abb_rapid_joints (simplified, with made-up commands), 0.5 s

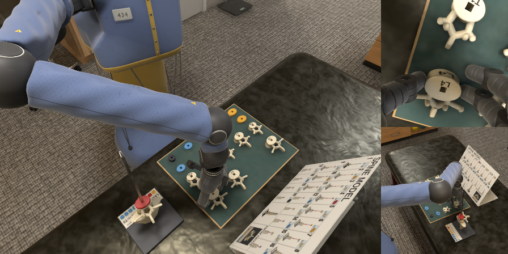R joints 103 15 -118 93 -64 12 42, 785 9 707, -1 2 -100, -58 82 2, 46, tips 0 -35 177, 15 37 178, -15 30 179. Torso joints 522. Base. Camera 1097 -185 1551, -56 23 -79, 41 91 -3
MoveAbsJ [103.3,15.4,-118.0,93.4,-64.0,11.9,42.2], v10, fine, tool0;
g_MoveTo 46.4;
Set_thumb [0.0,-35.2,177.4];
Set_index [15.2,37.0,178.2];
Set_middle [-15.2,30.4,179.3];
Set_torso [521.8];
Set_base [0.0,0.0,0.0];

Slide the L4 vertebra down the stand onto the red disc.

MoveAbsJ [105.8,16.1,-116.3,94.3,-66.3,14.0,42.3], v100, fine, tool0;
g_MoveTo 31.4;
Set_thumb [0.0,-33.1,176.4];
Set_index [15.2,36.9,178.3];
Set_middle [-15.2,26.6,178.2];
